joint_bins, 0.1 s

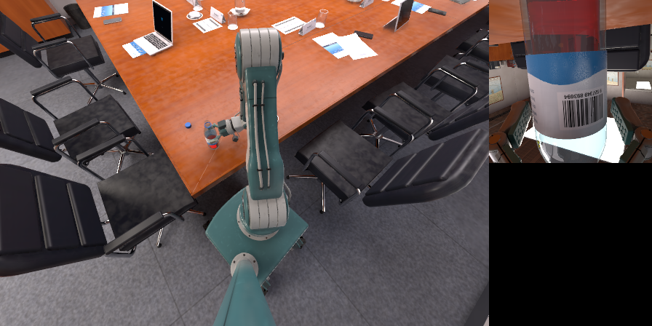R joints 38 43 123 -100 -72 15, 437 -92 90, 52 79 -34, -83 55 1, 70. Camera -13 109 713, 33 -32 -89, -69 -72 0

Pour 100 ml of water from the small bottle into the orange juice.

132 128 128 124 127 128 255
